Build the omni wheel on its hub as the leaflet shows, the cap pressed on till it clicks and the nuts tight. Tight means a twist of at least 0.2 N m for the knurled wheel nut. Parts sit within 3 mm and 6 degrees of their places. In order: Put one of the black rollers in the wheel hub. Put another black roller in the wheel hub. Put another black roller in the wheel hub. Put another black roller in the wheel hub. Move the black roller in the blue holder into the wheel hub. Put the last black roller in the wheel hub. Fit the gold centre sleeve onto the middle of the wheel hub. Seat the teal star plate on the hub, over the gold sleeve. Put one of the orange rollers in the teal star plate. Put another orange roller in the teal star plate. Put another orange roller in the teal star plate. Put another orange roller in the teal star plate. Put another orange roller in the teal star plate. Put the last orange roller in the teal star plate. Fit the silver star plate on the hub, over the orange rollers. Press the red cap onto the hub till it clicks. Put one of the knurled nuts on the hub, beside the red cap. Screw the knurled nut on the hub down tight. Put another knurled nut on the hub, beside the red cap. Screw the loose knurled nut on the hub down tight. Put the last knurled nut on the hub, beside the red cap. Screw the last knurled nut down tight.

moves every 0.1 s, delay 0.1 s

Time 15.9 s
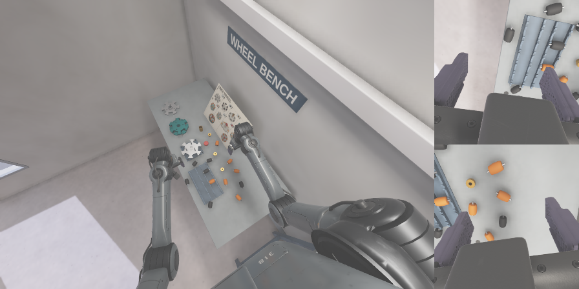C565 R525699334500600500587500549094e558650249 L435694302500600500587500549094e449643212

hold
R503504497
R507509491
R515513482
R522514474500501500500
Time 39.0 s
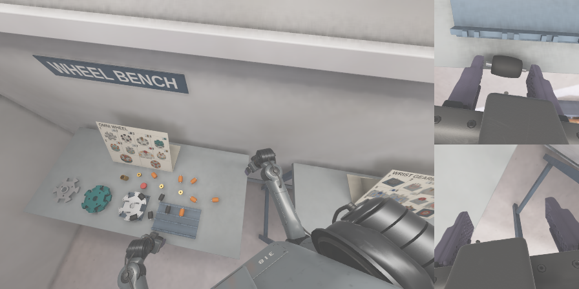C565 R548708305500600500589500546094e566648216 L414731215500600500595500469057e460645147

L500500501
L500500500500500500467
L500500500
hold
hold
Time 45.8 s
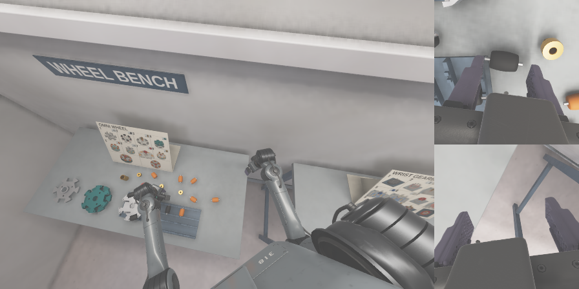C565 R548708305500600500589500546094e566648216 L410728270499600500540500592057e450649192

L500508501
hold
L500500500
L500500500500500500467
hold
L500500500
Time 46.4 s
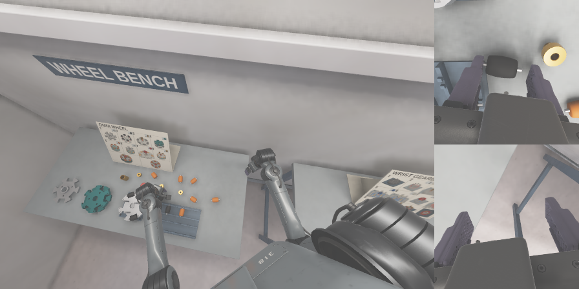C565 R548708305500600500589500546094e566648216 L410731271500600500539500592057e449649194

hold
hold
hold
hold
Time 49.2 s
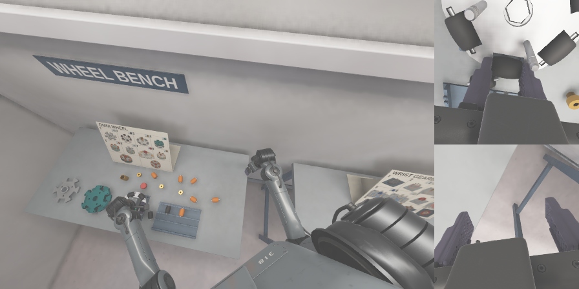C565 R548708305500600500589500546094e566648216 L387726255500600500518500598037e446650191

L500502500
hold
hold
hold
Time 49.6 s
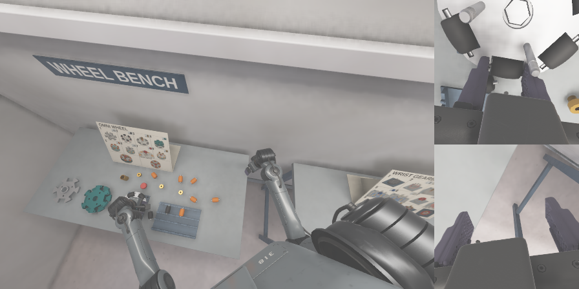C565 R548708305500600500589500546094e566648216 L386728255500600500518500598051e446649191

hold
hold
L500489500
L503477500
L514470499
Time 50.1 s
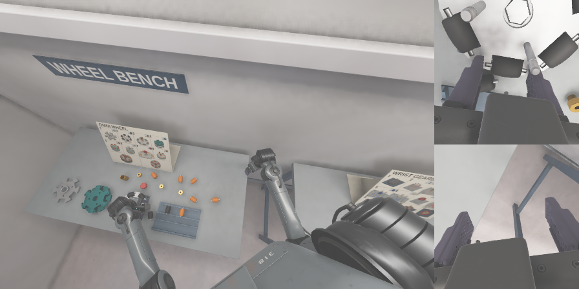C565 R548708305500600500589500546094e566648216 L387726255500600500518500598057e446650190

L529472498500500499500
L543487497
L551503497
L554511496
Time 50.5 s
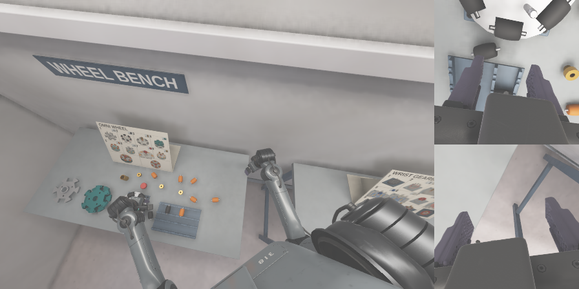C565 R548708305500600500589500546094e566648216 L398715254500600500518500598057e452651182

L550513497
L538514498
L524513499501501500500
L512508499
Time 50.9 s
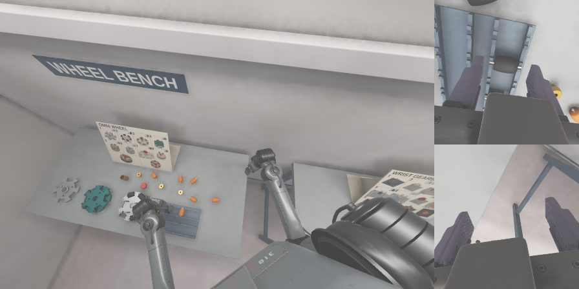C565 R548708305500600500589500546094e566648216 L418721252500600500518500598057e458651173

hold
hold
hold
L500508500499500500500
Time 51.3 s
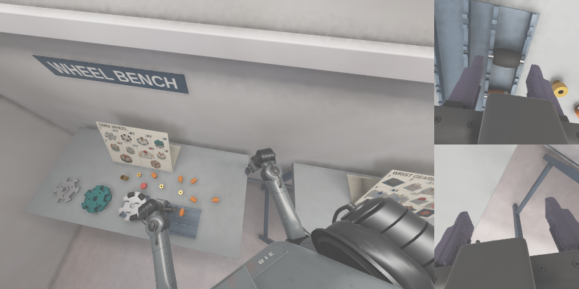C565 R548708305500600500589500546094e566648216 L422723252500600501519499598057e460650172

L500515500
L500516501
L501513500
L500507500
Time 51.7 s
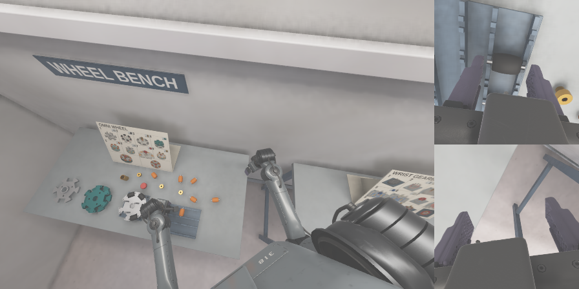C565 R548708305500600500589500546094e566648216 L422728252500600500519500598057e460651174

L500502500
hold
L500500500500500500467
hold
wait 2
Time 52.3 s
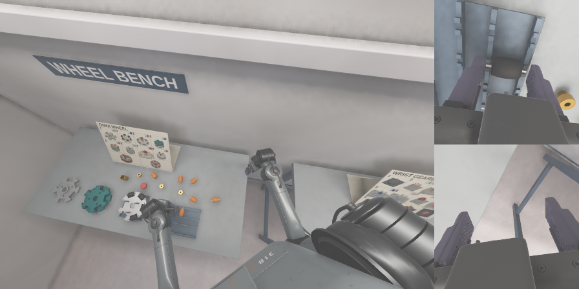C565 R548708305500600500589500546094e566648216 L422730252500600500519500598057e461651175

hold
hold
hold
hold
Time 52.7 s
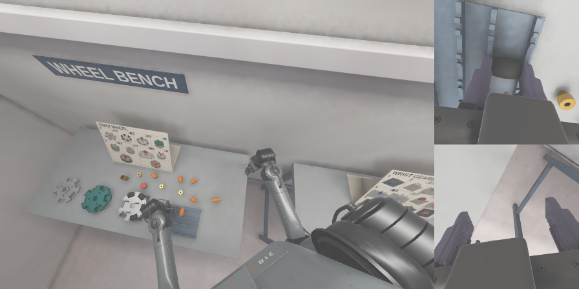C565 R548708305500600500589500546094e566648216 L422730252500600500519500598037e461651175

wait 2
L498490501
L493480501
L480475502
L467474504
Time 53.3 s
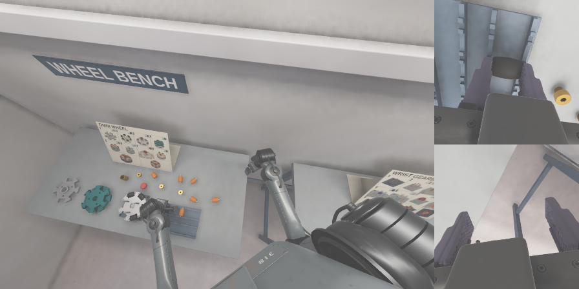C565 R548708305500600500589500546094e566648216 L420725252500600500519500598037e460651174

L458475506
L454478505
L454479505
L454480505500499500500
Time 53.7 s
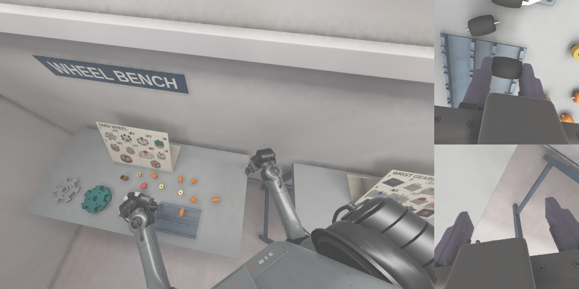C565 R548708305500600500589500546094e566648216 L403715255500600500519500598037e453651180

L452484505
L451489505
L450494506
L449497506
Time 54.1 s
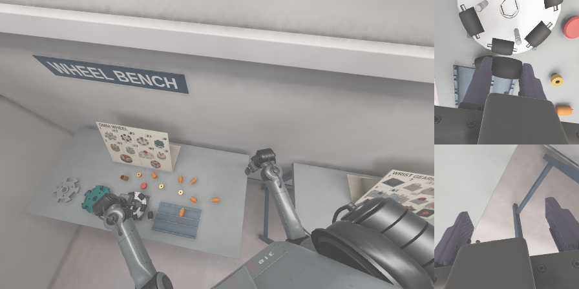C565 R548708305500600500589500546094e566648216 L382708257501600500518500598037e443649191

L449500506
L452504505
L464519504
L477533503
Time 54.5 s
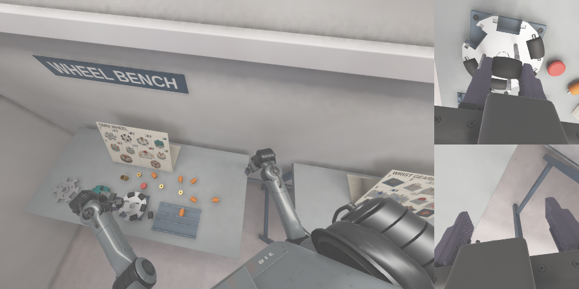C565 R548708305500600500589500546094e566648216 L360708260501600500518500598037e429643202

L489533501
L496525500
L500513500
L501504500
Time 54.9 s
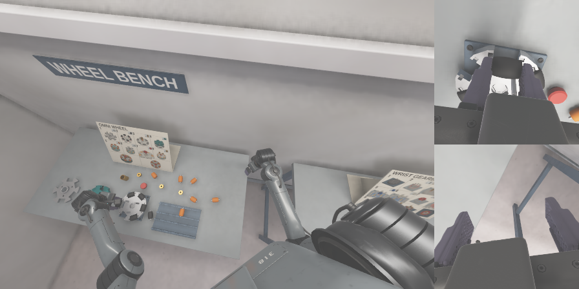C565 R548708305500600500589500546094e566648216 L354721261501600500518500598037e421638207

hold
hold
L500507500
L500513500
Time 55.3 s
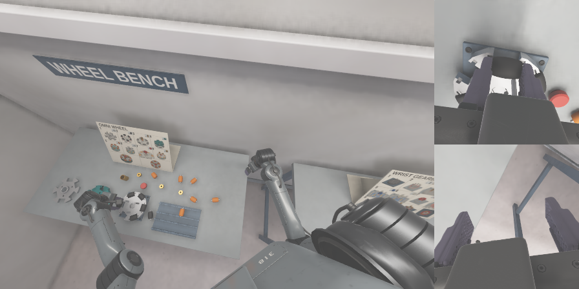C565 R548708305500600500589500546094e566648216 L354722261500600500518500598037e421638208

L500513500
L500510500500500500520
L500506500
hold
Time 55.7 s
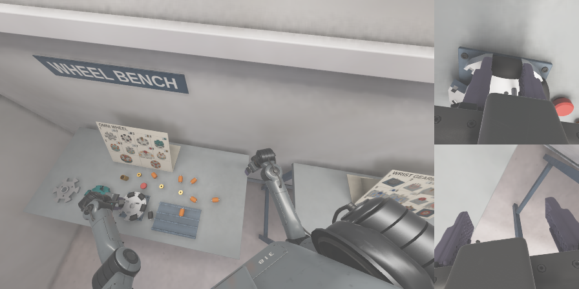C565 R548708305500600500589500546094e566648216 L354727261500600500519500598037e419637209

hold
hold
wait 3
L500491500
L501480500500499501500
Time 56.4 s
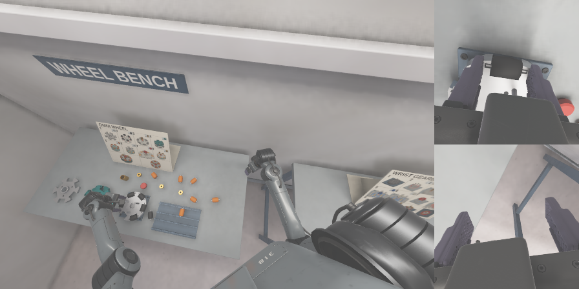C565 R548708305500600500589500546094e566648216 L354728261500600500519500598057e419637209

L507470498500498501500
L516466494500496500500
L529473490500492500500
L540485486500489500500
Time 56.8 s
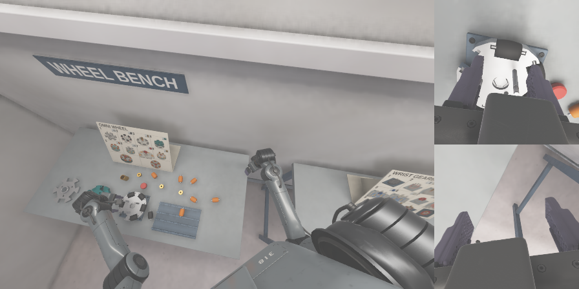C565 R548708305500600500589500546094e566648216 L357716260499600500515500599057e426642204

L547495484500488499500
L547500483500487499500
L546506484499487500500
L545513485499488499500
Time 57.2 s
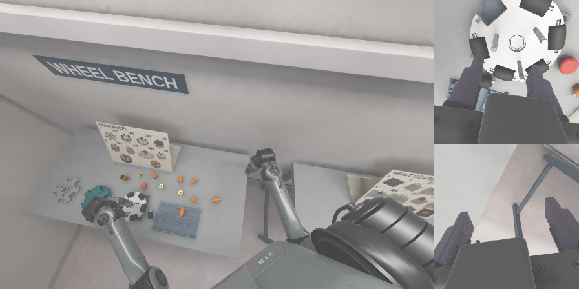C565 R548708305500600500589500546094e566648216 L376711253499600501497499600057e442649191

L540521487500489499500
L534526488500491500500
L523524492500494500500
L513518495500496500500
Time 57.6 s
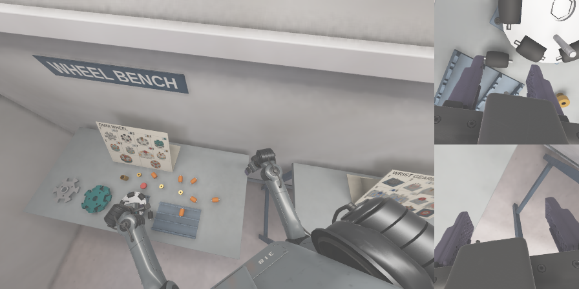C565 R548708305500600500589500546094e566648216 L393720247499600500481500598057e454651182

L505510498
hold
hold
hold
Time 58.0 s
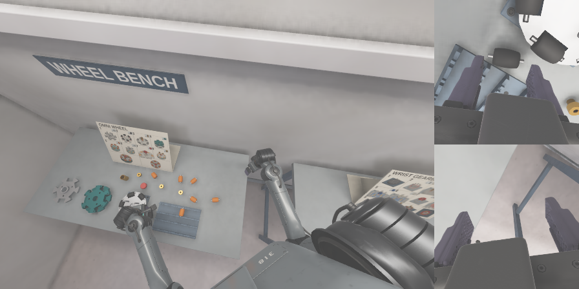C565 R548708305500600500589500546094e566648216 L397725245499600500477500597057e457651182

hold
L500506499500501499500
L501513498
L501515498
L501513498500501500500
